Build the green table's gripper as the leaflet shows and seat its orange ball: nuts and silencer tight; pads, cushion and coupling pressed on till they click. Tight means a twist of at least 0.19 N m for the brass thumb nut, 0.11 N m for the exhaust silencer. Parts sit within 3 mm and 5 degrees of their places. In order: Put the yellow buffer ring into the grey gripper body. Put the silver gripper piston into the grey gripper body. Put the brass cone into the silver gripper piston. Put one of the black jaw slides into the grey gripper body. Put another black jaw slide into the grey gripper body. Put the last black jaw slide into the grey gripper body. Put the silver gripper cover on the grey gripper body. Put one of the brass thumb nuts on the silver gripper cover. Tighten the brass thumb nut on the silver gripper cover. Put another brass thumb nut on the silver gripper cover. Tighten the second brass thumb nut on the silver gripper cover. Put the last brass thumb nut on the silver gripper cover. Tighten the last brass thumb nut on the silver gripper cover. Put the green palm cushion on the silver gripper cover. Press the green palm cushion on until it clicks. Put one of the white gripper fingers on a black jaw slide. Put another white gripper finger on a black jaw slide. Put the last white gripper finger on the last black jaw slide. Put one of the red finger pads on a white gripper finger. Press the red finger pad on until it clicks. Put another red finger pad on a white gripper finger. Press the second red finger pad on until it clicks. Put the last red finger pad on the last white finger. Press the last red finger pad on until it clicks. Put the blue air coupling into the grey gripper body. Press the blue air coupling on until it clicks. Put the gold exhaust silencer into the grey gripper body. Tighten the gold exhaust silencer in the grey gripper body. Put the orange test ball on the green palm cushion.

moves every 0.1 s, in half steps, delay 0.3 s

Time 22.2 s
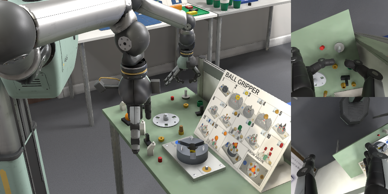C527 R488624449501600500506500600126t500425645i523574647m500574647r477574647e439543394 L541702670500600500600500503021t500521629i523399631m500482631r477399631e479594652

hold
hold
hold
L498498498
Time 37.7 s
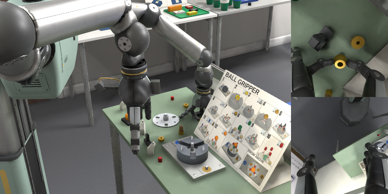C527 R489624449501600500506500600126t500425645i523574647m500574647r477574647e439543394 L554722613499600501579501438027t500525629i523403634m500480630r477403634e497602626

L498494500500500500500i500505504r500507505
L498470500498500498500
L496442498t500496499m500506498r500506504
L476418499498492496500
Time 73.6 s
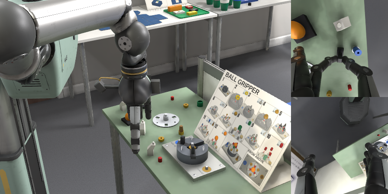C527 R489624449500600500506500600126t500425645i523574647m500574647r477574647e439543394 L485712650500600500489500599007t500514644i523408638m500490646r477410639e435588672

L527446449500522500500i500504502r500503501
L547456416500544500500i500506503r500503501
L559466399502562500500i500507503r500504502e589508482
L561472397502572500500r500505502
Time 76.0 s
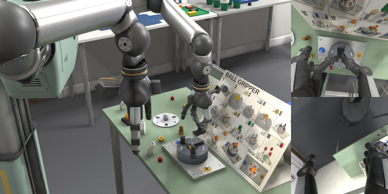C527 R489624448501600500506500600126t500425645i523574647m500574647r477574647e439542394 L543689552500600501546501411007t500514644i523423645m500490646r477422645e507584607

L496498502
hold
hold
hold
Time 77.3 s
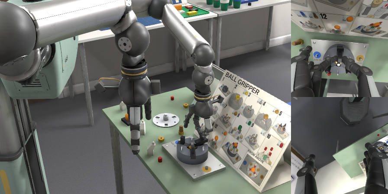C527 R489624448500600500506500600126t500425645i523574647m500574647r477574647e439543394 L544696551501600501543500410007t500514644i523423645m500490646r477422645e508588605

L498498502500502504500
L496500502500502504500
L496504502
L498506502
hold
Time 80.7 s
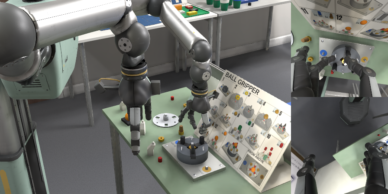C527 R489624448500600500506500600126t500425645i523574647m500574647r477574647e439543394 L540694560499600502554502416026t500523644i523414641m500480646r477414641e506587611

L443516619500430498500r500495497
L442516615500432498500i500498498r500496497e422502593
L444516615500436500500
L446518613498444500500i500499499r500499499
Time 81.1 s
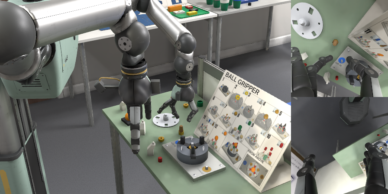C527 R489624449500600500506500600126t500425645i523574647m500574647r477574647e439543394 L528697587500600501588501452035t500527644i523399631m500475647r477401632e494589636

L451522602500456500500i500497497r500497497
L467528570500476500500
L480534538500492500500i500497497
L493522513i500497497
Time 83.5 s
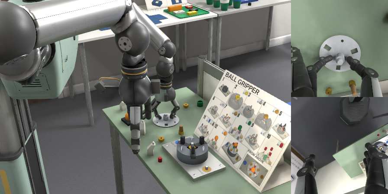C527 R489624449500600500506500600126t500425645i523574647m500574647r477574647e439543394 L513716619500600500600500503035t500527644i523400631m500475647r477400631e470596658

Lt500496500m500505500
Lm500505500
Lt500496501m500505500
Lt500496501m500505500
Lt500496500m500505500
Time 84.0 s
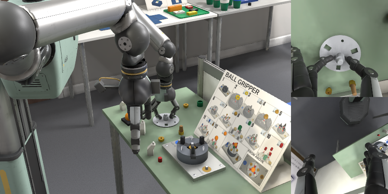C527 R489624449500600500506500600126t500425645i523574647m500574647r477574647e439543394 L513716619500600500600500503030t500525644i523400632m500477647r477400632e470596658

Lt500499500m500505500
Lt500497499m500504499
Lt500492497i500499499m500511495r500499499
Lt500487495i500503502m500517492r500503502
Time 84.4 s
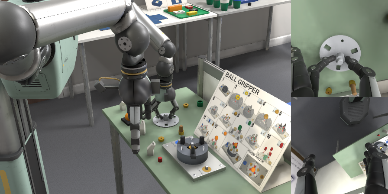C527 R489624449500600500506500600126t500425645i523574647m500574647r477574647e439543394 L513716619500600500600500503022t500522645i523400632m500483647r477400632e470596658

Lt500486495i500506504m500518492r500506504
Li500506504r500506504
Li500503502r500503502
Li500501500m500518492r500501500
Lr500499499
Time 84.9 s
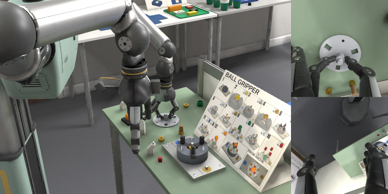C527 R489624449500600500506500600126t500425645i523574647m500574647r477574647e439543394 L513716619500600500600500503018t500521645i523406637m500485646r477406637e470596658

L498482498
L498456498e497474506
L503430490e495466509
L507410471
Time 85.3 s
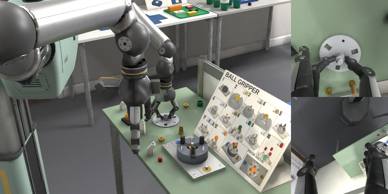C527 R489624449500600500506500600126t500425645i523574647m500574647r477574647e439543394 L513716619500600500600500503018t500520645i523414642m500485646r477414642e470596658

L516414440
L526442409
L532466388502502500500
L533478380e588502422
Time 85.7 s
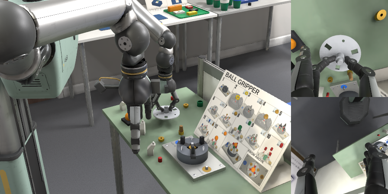C527 R489624449501600500506500600126t500425645i523574647m500574647r477574647e439543394 L514702616500600500600500503018t500520645i523416643m500485646r477416643e469590660

L533484380e583498416
L533484380
L531482382498502500500
L531482380
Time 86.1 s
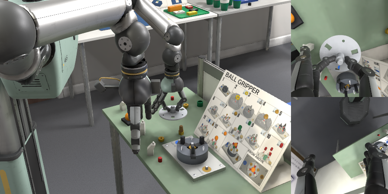C527 R489624449500600500506500600126t500425645i523574647m500574647r477574647e439543394 L521694594501600500600499502018t500520645i523416643m500485646r477416643e484589648

L532484384
L532488388
L525500413
L512518446e518510442
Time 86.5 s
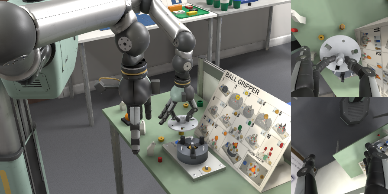C527 R489624449500600500506500600126t500425645i523574647m500574647r477574647e439543394 L528690567500600500600500501018t500520645i523416643m500485646r477416643e499589628

L504522479
L500510498
L498500502
L498498502500500498500
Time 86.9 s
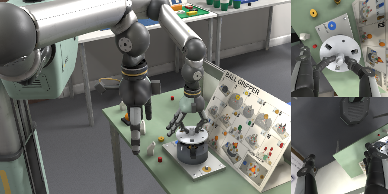C527 R489624448500600500506500600126t500425645i523574647m500574647r477574647e439543394 L534691547500600500600500501018t500520645i523416643m500485646r477416643e506591610

hold
hold
hold
hold
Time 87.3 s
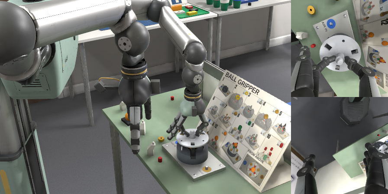C527 R489624449501600500506500600126t500425645i523574647m500574647r477574647e439543394 L534693547501600500600500501018t500520645i523416643m500485646r477416643e506592609

L496496504
hold
L498498504
L498498502
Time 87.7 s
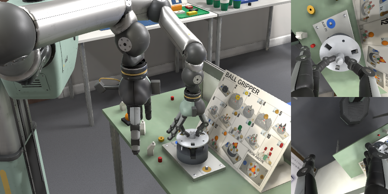C527 R489624448500600500506500600126t500425645i523574647m500574647r477574647e439543394 L534693546501600500600499501018t500520645i523416643m500485646r477416643e506592609

hold
hold
L500498500500498502500
L500500500498498504500
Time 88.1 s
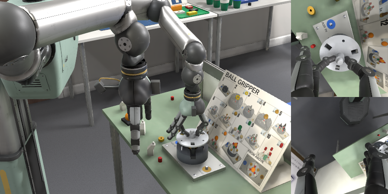C527 R489624448500600500506500600126t500425645i523574647m500574647r477574647e439543394 L534693547501600500600499501018t500520645i523416643m500485646r477416643e506592609

L500502500498498502500
L500506502
L498504502
L496502502
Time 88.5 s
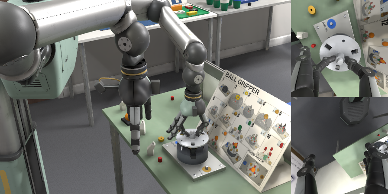C527 R489624448501600500506500600126t500425645i523574647m500574647r477574647e439543394 L534693547499600499600501502018t500520645i523416643m500485646r477416643e506592608

L496502502
L498502502
L498504502
L498508502
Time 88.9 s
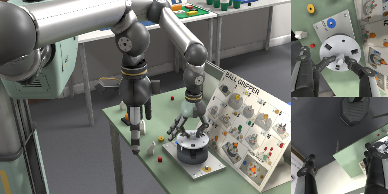C527 R489624448500600500506500600126t500425645i523574647m500574647r477574647e439543394 L534694547499600499600501502018t500520645i523416643m500485646r477416643e506593608

L498508502
L498508502
L498508500
L498508500
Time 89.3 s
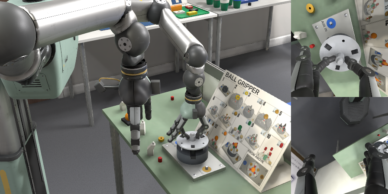C527 R489624448501600500506500600126t500425645i523574647m500574647r477574647e439543394 L534696547499600499600501502018t500520645i523416643m500485646r477416643e506594608

L498506502
L498508502
L498508500
L498508500
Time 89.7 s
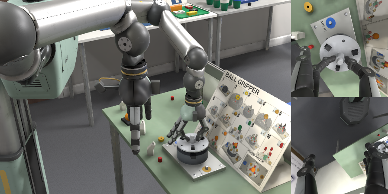C527 R489624448500600500506500600126t500425645i523574647m500574647r477574647e439543394 L534698547499600499600501502018t500520645i523416643m500485646r477416643e506595608

L498508502
L496508502
L496506502
L498504502
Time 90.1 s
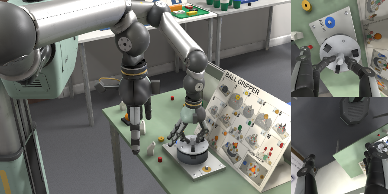C527 R489624448500600500506500600126t500425645i523574647m500574647r477574647e439543394 L534701547499600499600501502018t500520645i523416643m500485646r477416643e506597607

L498498502
hold
hold
hold
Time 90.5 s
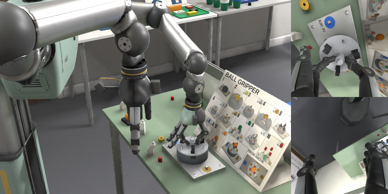C527 R488624448501600500506500600126t500425645i523574647m500574647r477574647e439543394 L534702547499600499600501502018t500520645i523416643m500484646r477416643e506598607

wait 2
Lt500488496i500495497m500517493r500495497
L498500500t500494498i500498499m500509497r500498499
Lt500501500i500501500m500501500r500501500
Li500502501m500499500r500502501
Lt500501500
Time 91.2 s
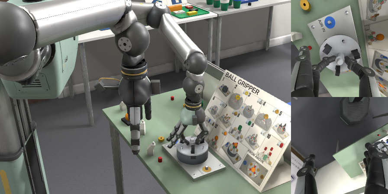C527 R489624448500600500506500600126t500425645i523574647m500574647r477574647e439543394 L534702547499600499600501502018t500520645i523414642m500484646r477414642e506598607

Lt500501500
L498496502t500502500i500497499m500498500r500497499
L495474507500498500500t500506500i500495497m500493500r500495497
L488456515500496500500t500507500i500490493m500492500r500490493
L461472545500490500500t500505500i500490493m500494500r500490493
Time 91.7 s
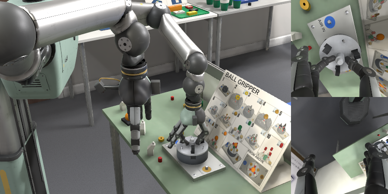C527 R489624448500600500506500600126t500425645i523574647m500574647r477574647e439543394 L534702547499600499600501502022t500522645i523415643m500482646r477415643e506598607

L434500574502484500500t500501500i500493495r500493495
L419520589502478500500t500499500i500491492r500491492
L418530592500476500500i500495496r500493494
L421534587500478500500r500493494
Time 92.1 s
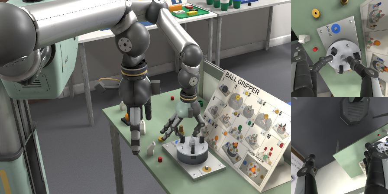C527 R489624448500600500506500600126t500425645i523574647m500574647r477574647e439543394 L528697553499600499600501508036t500528645i523406636m500475647r477406637e505595614

L430536576500482500500i500496496r500494494
L451538552500488500500i500496496r500496497
L473540527i500496496r500498498e485514514
L489524509i500498498
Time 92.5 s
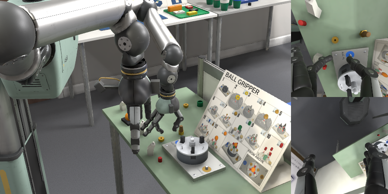C527 R488624449501600500506500600126t500425645i523574647m500574647r477574647e439543394 L511704572500600500597500525035t500527645i523401633m500474647r477400631e494598634

L498506502
hold
hold
Li500497498
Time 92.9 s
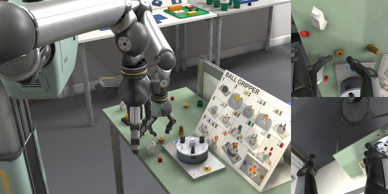C527 R489624449500600500506500600126t500425645i523574647m500574647r477574647e439543394 L506710578500600500596500528035t500527645i523402633m500474647r477398629e489601640

hold
Li500496497
Li500496496
hold
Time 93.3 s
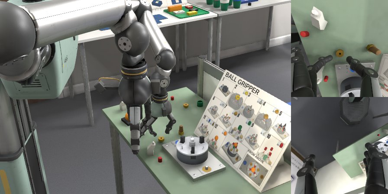C527 R488624449501600500506500600126t500425645i523574647m500574647r477574647e439543394 L506710578500600500596500528035t500527645i523402633m500474647r477397629e489601640

L498500498i500497497
hold
L498498500
L498506502
L498522502500498498500i500496496
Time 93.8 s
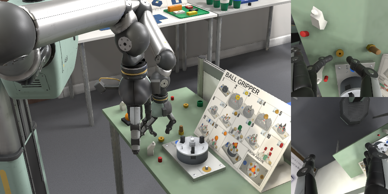C527 R489624449500600500506500600126t500425645i523574647m500574647r477574647e439543394 L506710578500600500596500528035t500527645i523401632m500474647r477397629e489601639

L496532502
L496532502
L498522502
L498510500
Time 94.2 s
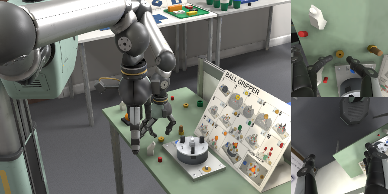C527 R489624449501600500506500600126t500425645i523574647m500574647r477574647e439543394 L506713578500600500596500529035t500527645i523400631m500474647r477397629e489603639

hold
hold
hold
Lt500497500i500497498m500503500
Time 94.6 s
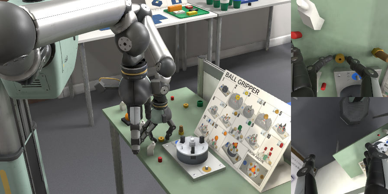C527 R489624449500600500506500600126t500425645i523574647m500574647r477574647e439543394 L506718578500600500596500529035t500527645i523400631m500474647r477397629e489605638

Lt500495500m500505500
Lt500495500m500505500
Lt500495500m500505500
Lt500495500m500505500
Lt500495500m500505500
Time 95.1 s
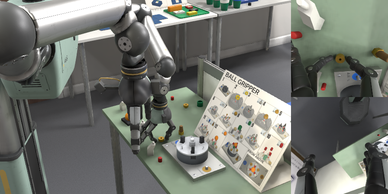C527 R489624449500600500506500600126t500425645i523574647m500574647r477574647e439543394 L506718578500600500596500529031t500525645i523398630m500477647r477397629e489606638

Lt500499500m500501500
Lt500497499i500501501m500505498r500501501
Lt500494498i500506505m500510496r500506505
Lt500492497m500513495
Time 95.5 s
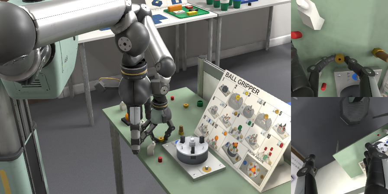C527 R489624449500600500506500600126t500425645i523574647m500574647r477574647e439543394 L506718578500600500596500529022t500521645i523397629m500481647r477397629e489605638

Lt500492497i500506505r500506505
Lt500491497i500506505m500513496r500506505
Li500507505r500506505
Li500507505r500507505
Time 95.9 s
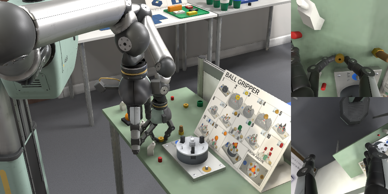C527 R489624449500600500506500600126t500425645i523574647m500574647r477574647e439543394 L506718578500600500596500529020t500520645i523402633m500483646r477401633e489606638

Li500507504
L500486500i500507504
L502462500500502500500i500506503r500504502
L519444488502510500500i500506503r500504502
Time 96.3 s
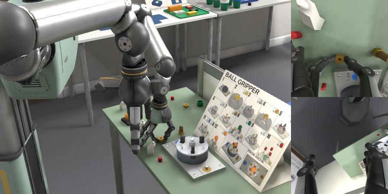C527 R489624449500600500506500600126t500425645i523574647m500574647r477574647e439543394 L506718578500600500596500529019t500520645i523409638m500483646r477408638e489606638

L545438467500520500500i500506503r500504502
L569440452500526500500i500505502r500505502
L582446443500532500500
L584452440500534500500i500502501r500505502e548464428
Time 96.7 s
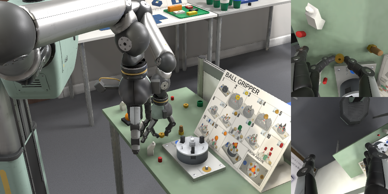C527 R489624449501600500506500600126t500425645i523574647m500574647r477574647e439543394 L508711577501600500597499526019t500520645i523417643m500483646r477414641e490602638

L580458445500530500500
L565474455500520498500
L537502474500510498500
L517514488
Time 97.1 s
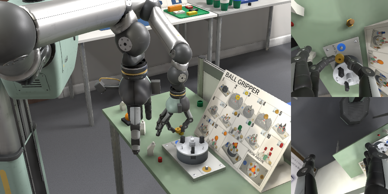C527 R489624448500600500506500600126t500425645i523574647m500574647r477574647e439543394 L525699565500600500600500503019t500520645i523422645m500483646r477419644e499595626

L504510498
L500502502
hold
hold
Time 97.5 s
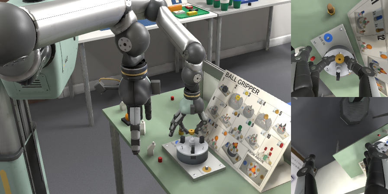C527 R489624448501600500506500600126t500425645i523574647m500574647r477574647e439543394 L535698558501600500600499493019t500520645i523422645m500483646r477421644e504594617

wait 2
L496500502
L496502502
L496504502
hold
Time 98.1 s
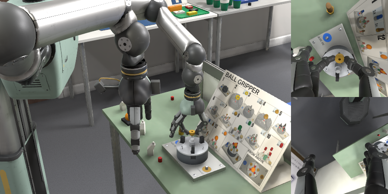C527 R489624448500600500506500600126t500425645i523574647m500574647r477574647e439543394 L536698558501600500600499493019t500520645i523422645m500483646r477421644e504594617

L498502500
L498502500
L498502500
L498504502
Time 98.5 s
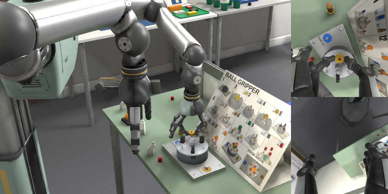C527 R489624448500600500506500600126t500425645i523574647m500574647r477574647e439543394 L535699558501600500600499493019t500520645i523422645m500483646r477421644e503594617

L498506502
L498506502
L498504502
L498504502
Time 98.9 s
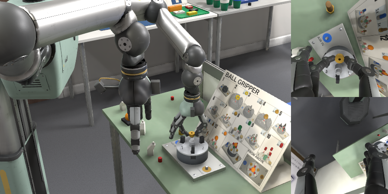C527 R489624448500600500506500600126t500425645i523574647m500574647r477574647e439543394 L535700558501600500600499493019t500520645i523422645m500483646r477421644e503595616

L496506500
L496504502
L498498502
hold
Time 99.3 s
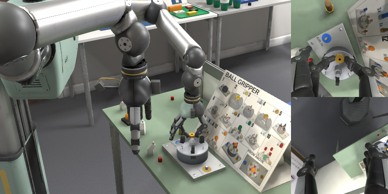C527 R489624448500600500506500600126t500425645i523574647m500574647r477574647e439543394 L535702558501600500600499493019t500520645i523422645m500483646r477421644e503596616

hold
hold
hold
hold
